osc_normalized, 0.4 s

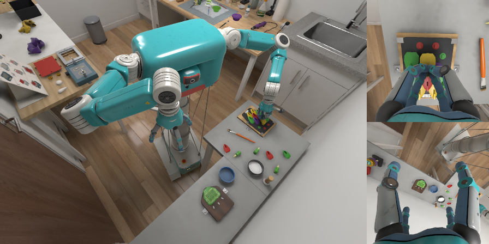R 410 -232 438, 0 0 -100, 0 100 0, 126, tips 0 -73 123, 72 0 123, 0 72 123, -72 0 123. L 372 393 65, 22 2 -98, 85 -50 18, 2, tips 0 6 123, 6 0 123, 0 -9 123, -9 0 124. Base. Camera 703 -340 965, -49 26 -83, 46 89 1

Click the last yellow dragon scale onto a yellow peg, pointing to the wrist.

[0.000, 0.000, 0.000, 0.000, 0.000, 0.000, -1.00, 0.000, 0.000, 0.000, 0.000, 0.000, 0.000, 0.000, 0.000, 0.000, 0.000, 0.000, 0.000, -0.001, 0.003, -0.016, -0.006, -0.002, 0.000, 1.00, 0.000, 0.000, 0.000, 0.000, 0.000, 0.000, 0.000, 0.000, 0.000, 0.000, 0.000, 0.000, 0.000, 0.000, 0.000]
